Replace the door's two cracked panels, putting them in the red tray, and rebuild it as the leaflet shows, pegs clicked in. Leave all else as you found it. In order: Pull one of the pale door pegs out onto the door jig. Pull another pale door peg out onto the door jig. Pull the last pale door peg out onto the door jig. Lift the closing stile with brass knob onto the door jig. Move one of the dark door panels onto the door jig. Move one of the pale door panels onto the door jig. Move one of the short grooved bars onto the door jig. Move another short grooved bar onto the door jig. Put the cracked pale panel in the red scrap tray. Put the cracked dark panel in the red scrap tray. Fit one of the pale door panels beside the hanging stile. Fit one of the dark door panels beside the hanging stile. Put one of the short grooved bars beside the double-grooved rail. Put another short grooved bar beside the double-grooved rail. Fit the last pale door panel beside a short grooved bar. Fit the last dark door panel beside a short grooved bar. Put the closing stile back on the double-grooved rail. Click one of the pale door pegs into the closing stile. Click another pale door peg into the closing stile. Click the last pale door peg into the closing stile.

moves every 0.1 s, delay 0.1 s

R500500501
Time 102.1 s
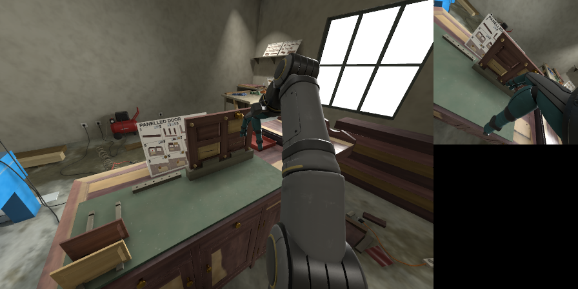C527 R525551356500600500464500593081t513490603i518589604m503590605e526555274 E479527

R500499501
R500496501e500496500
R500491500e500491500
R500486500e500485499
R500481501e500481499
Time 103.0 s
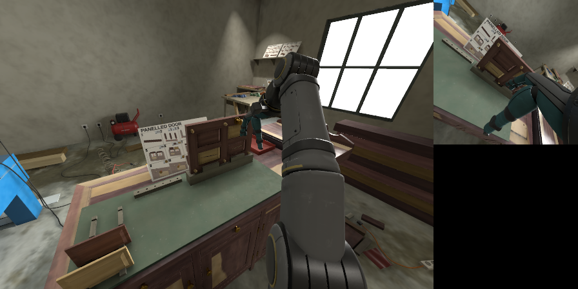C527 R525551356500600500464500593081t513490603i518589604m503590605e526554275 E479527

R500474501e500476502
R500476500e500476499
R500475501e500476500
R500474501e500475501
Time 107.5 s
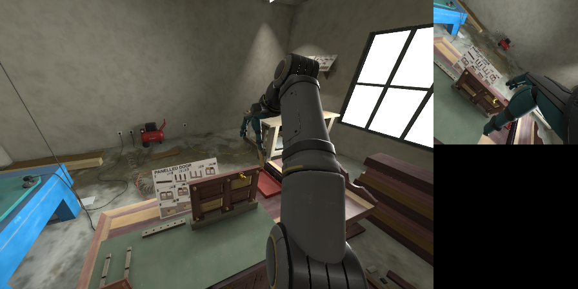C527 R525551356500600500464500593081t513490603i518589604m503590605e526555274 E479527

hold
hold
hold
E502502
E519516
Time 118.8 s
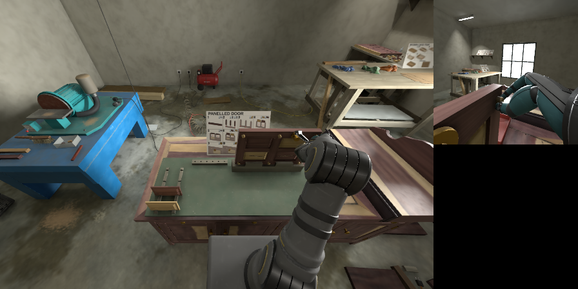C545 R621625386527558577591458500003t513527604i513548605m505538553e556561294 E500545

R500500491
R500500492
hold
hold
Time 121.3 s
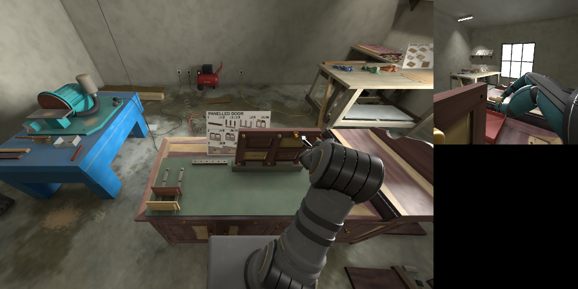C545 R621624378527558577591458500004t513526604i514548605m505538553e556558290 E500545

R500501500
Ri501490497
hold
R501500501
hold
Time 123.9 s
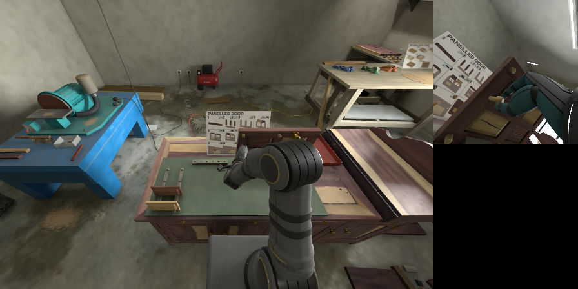C545 R531642378524572565532431565004t513527604i513549606m505538553e532559295 E500545

R461522516487480481500
R477526520486479479500
R487529523485478479500
R495531525485478479500
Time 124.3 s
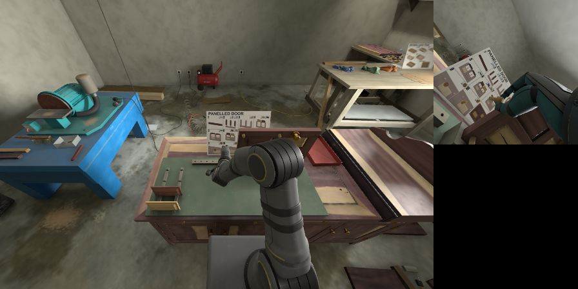C545 R512649383528576558495440580004t513527604i513549606m505538553e528563299 E500545

R499532526486478480500
R501533526486478480500
R502533526486479479500
R502533526486479479500
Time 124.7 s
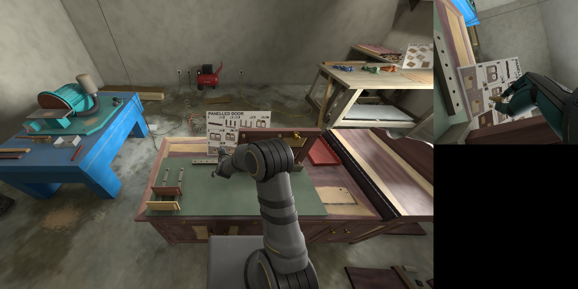C545 R510661392533578553460461583004t513527604i513549606m505538553e528568306 E500545

R502533525486479480500
R501532522487481482500
R501532519489484485500
R500530512493489490500
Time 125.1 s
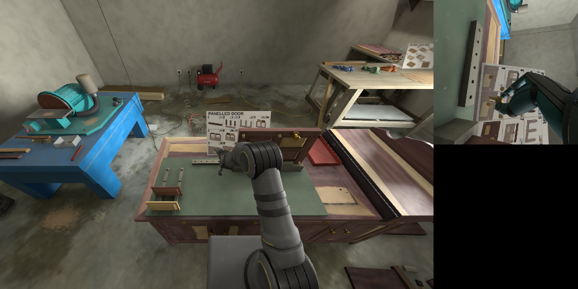C545 R511673400540577549433489574004t513527604i513549606m505538553e526577313 E500545

R501527507496494494500
R502517502
R501508501
hold
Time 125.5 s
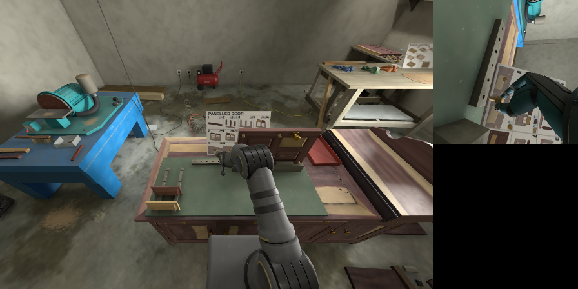C545 R511683404544577547426501567004t513527604i513549606m505538553e525585317 E500545

hold
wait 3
R501503500
R501507500499500501500
R501511500
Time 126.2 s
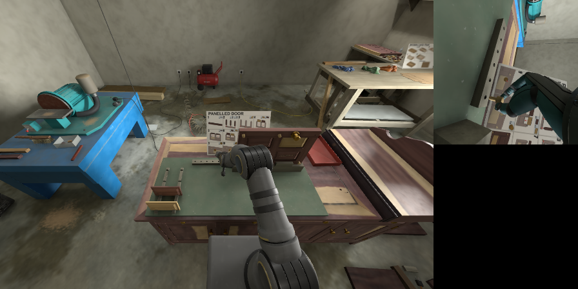C545 R511683404543576548426501567004t513527604i513549606m505538553e525585317 E500545

R501512501
R501513500500500500500
R501512500e503510505
R500508500
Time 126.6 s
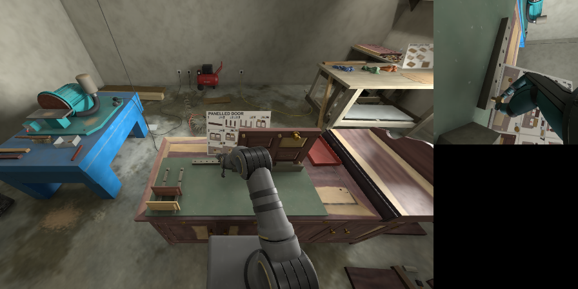C545 R511688404543577547426501567004t513527604i513549606m505538553e525589319 E500545

hold
hold
hold
Rt500506498i501494498
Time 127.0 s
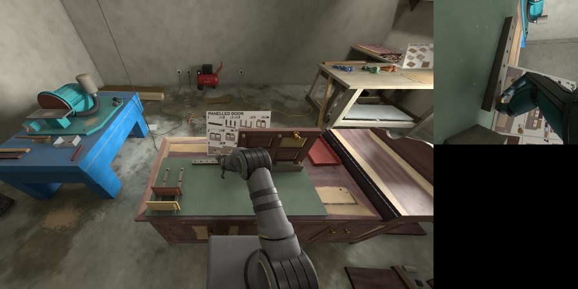C545 R511690404543577547426501567004t513527604i513549606m505538553e526590320 E500545

Rt500502500i500498500
Rt500499500i500501500
Rt500499500i500501500
Rt500498500i500502500
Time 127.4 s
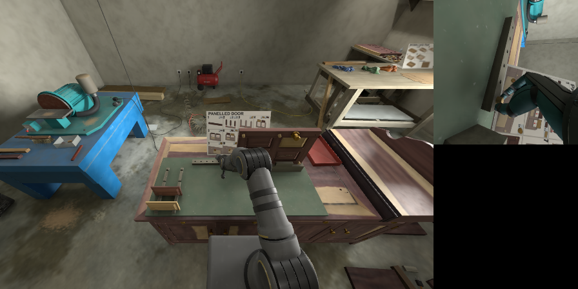C545 R511690404543577547426501567006t513526605i513550606m505538553e526590320 E500545

Rt500498500
Rt500495500i499507500m500500501
Rt500495500m500501503
Rt500497500i500506499m500499505
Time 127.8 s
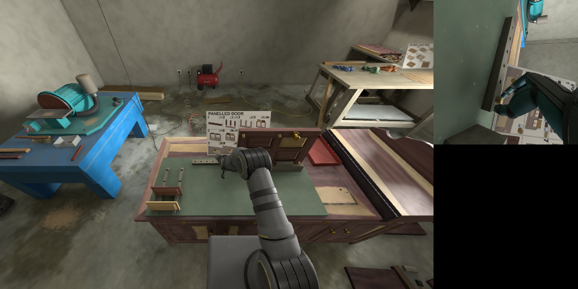C545 R511690404543577547426501567010t513523605i513553606m505538554e526590320 E500545

Rm500499503
Rm500498504
Rm500499503
Rm500499503
Rm500500502
R501497500m500500502
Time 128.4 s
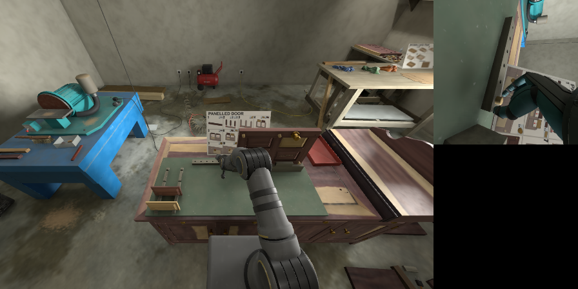C545 R511690404543577547426501567015t513520605i513559605m505536561e526590320 E500545

R501487500
R501475499501501501500
R501465494503505505500
R501463489506510510500
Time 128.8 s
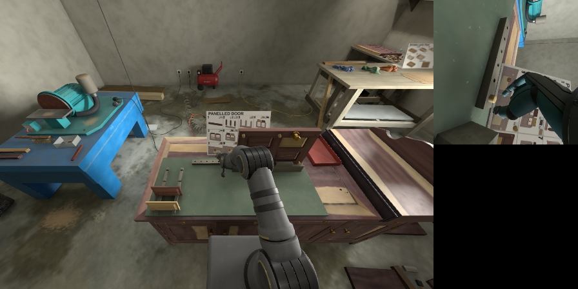C545 R511686404543577547426500567015t513520605i513559605m505536562e526587318 E500545

R501464483510515515500
R502467480513518518500
R501469478514520520500
R501470477514521521500
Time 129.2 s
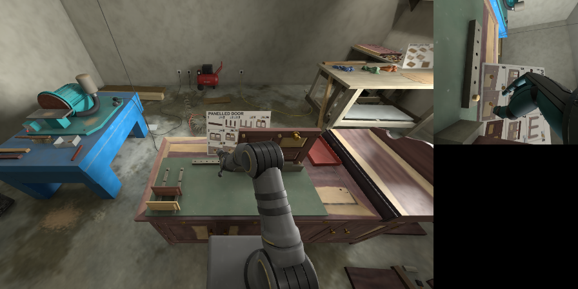C545 R511672398537578550442478578015t513520605i513559605m505536562e528577313 E500545

R501470477514522521500
R502470477514522521500
R501470477514521520500
R502470477514521520500
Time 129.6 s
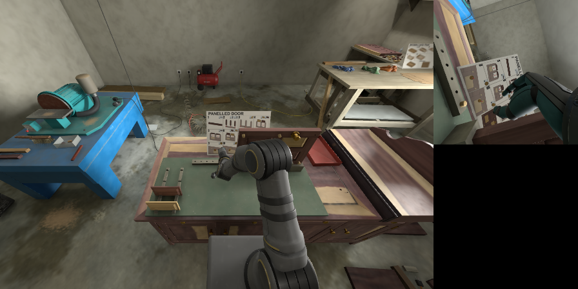C545 R511661390530578554473452584015t513520605i513559605m505536562e529570308 E500545

R503470478514521520500
R505471478514522521500
R509472479514521521500
R515472481514521521500
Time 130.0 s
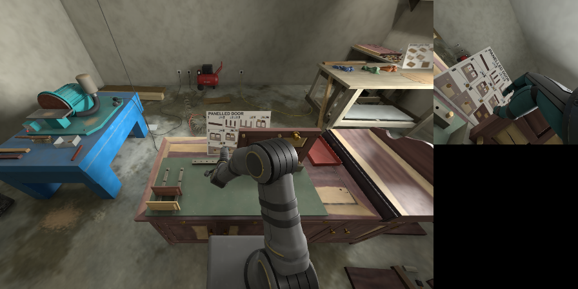C545 R512650382525575561509436576015t513520605i513559605m505536562e528565303 E500545

R525473484514521521500e508489488
R535475487514522521500
R549478491513521520500
R559480494513520519500
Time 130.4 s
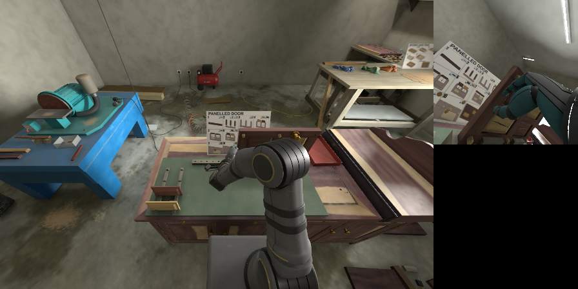C545 R519642376522571567540431560015t513520605i513559605m505536562e530561298 E500545

R566482496512520519500
R569483497512520519500
R569482497512519519500
R569482498512519518500
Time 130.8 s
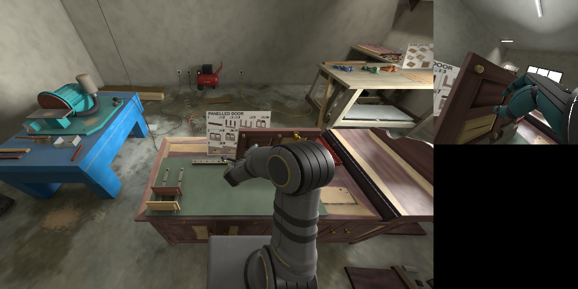C545 R544634375523565572571438533015t513520605i513559605m505536562e536557292 E500545

R566482500512518517500
R562482504511517516500
R553483511509513513500
R542485516506509509500
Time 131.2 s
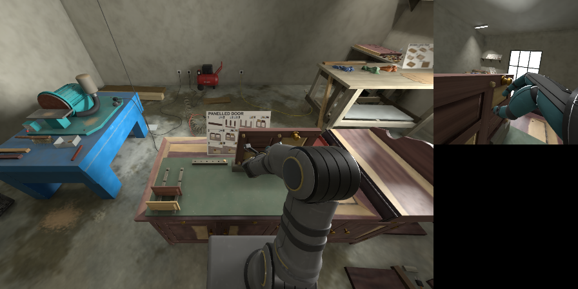C545 R568627375526560576588452508015t513520605i513559605m505536562e540554287 E500545

R526490519503505505500
R512495517501503502500
R503499511
hold
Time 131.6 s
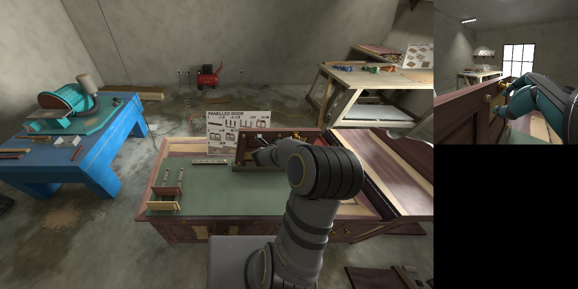C545 R576624381527558577591458500015t513520605i513559605m505536562e543555288 E500545

hold
hold
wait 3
R500500507
R500500513
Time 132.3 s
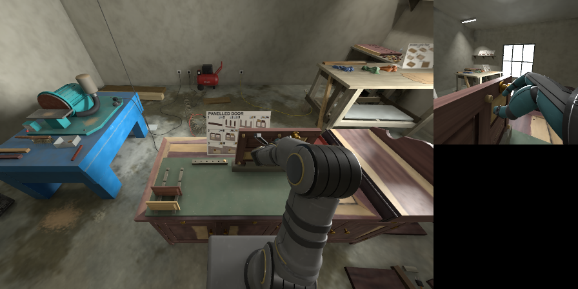C545 R576624382527558577591458500015t513520605i513559605m505536562e543555289 E500545

R499500517
R500500516
R500500511
hold
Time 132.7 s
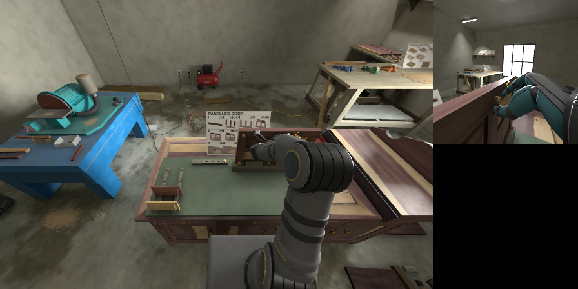C545 R576624387527558576591458500015t513520605i513559605m505536562e543557292 E500545

hold
hold
Rt500503500i500498500
Rt500506500i500496500
hold
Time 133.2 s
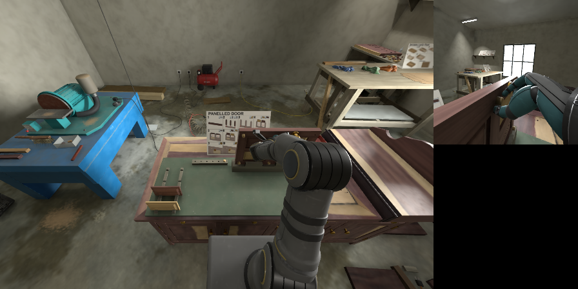C545 R576624388527558577591458500014t513520605i513559605m505536562e543557293 E500545

Rt500505500i500496500
Rt500505500i500496500
Rt500503500i500496500
Rt500500499i500496500
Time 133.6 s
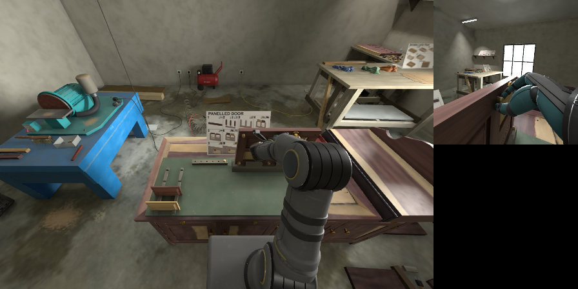C545 R576624388527558577591458500006t513526605i513553605m505536562e543557293 E500545

Rt500499499i500496500
Ri500495500
Rt501512497i501491497m500500499
Rt502523492i503482492m500500497
Rt503531486i505475486
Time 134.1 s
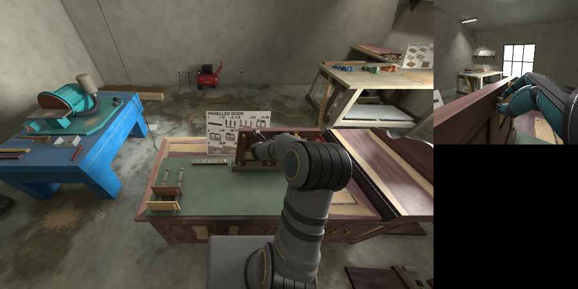C545 R576624388527558577591458500003t513527604i513549605m505536562e543557293 E500545

Rt503529487m500500497
Rm500500497
hold
Rm500500497
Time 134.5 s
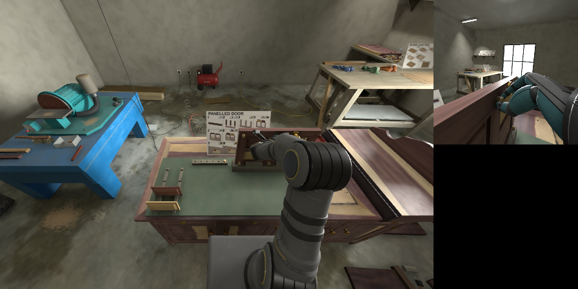C545 R576624388527558577591458500002t513528604i514549605m505536558e543557293 E500545

hold
hold
R500499497m500500498
R500499493
R500500490
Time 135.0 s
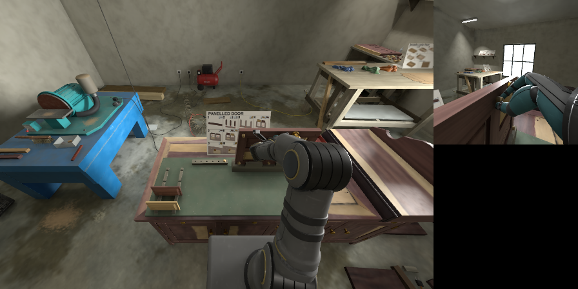C545 R576624387527558577591458500002t513528604i514549605m506537555e543557292 E500545

R501500490m500501498
R501500491
R501500491
hold
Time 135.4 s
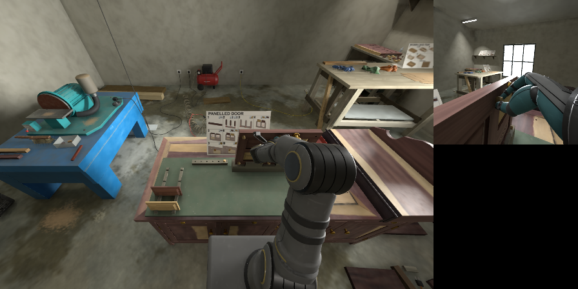C545 R576625385527558577591458500002t513528604i514549605m506537553e543556290 E500545

hold
hold
hold
hold
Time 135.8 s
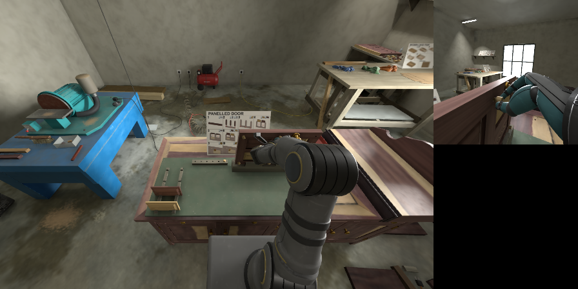C545 R576624383527558577591458500002t513529604i514549605m506538553e543556290 E500545

Rt503525489i504477489
R500501498t502521492i503482492
R500500493t502517494i502485494
R499500487t501514495i502488495
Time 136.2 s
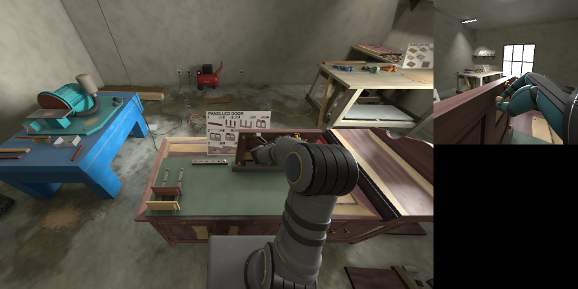C545 R576625383527558577591458500002t513528604i513549605m506538553e543556290 E500545

R495502484499498499500t501513496i502489496
R486506485498496497500t501511497i502490497
R470512490495492492500t501510497i501491497
R454516494492489488500t501510497i501492497
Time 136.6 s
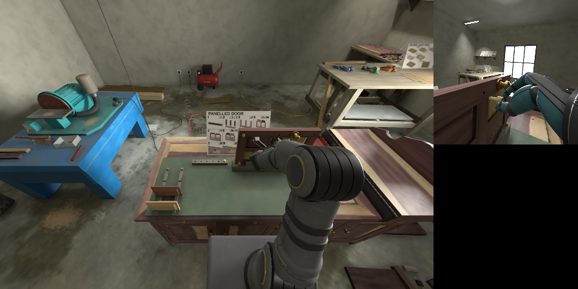C545 R574625378526558577590456502003t513528604i513550605m506538553e542554287 E500545

R441518499489485484500t501509497
R434518501488483483500
R432518502488482482500t501508498i501492498
R432518502488481482500i501493498e487510516
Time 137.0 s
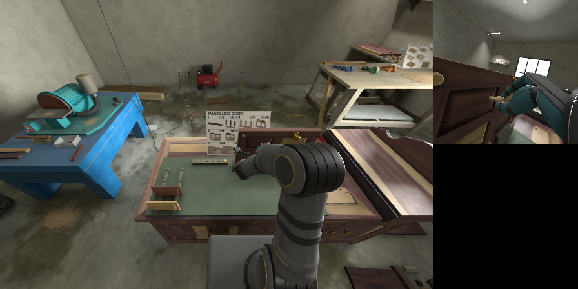C545 R555631377525563574579443522003t513528604i513551605m506538553e538556290 E500545

R432517503488481482500
R433517503488481482500t501508498
R437518505487480481500
R444521508487479480500
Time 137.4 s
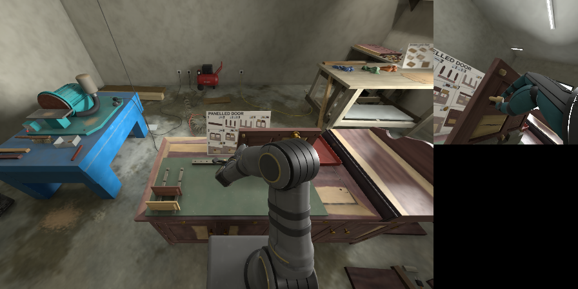C545 R530638378523568569557433547003t513528605i513551605m506538553e533559296 E500545

R457523512486479479500
R467524515486479479500
R477525517486479479500
R483525518486478480500
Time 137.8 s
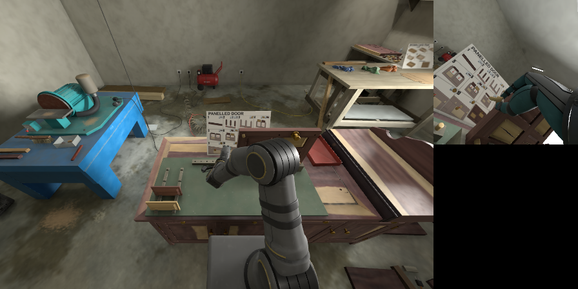C545 R511647382525574562519433572003t513528605i513551605m506538553e528564301 E500545

R488526520486478480500
R491526521486478479500
R493527522486479479500
R494527522485479479500
